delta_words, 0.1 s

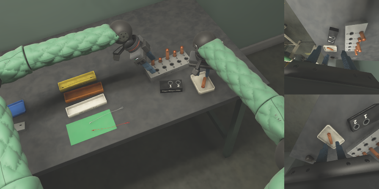R 169 946 833, 4 98 17, -96 0 28, 26. L -42 873 837, 50 86 0, 0 0 100, 65. Camera 1043, -8 79 61, 100 10 0

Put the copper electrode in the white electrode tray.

R left 3 up 36 near 8 tipaway 0 L right 0
